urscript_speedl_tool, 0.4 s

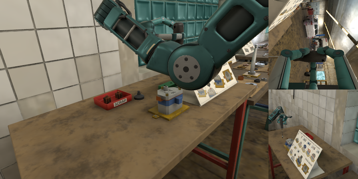R 142 25 587, 95 4 30, 20 -83 -52, 31, tips 0 -21 150, 18 11 149, -26 15 151. Base. Camera 346, -3 34 94, 100 8 0

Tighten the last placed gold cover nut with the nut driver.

speedl(in_tool([0.086, -0.048, -0.008, -0.01, 0.00, 0.05]), a=5)
rq_move(227)
set_thumb([0.000, 0.000, 0.000])
set_index([0.000, 0.000, 0.000])
set_middle([0.000, 0.000, 0.000])
set_base([0.000, 0.000, 0.000])
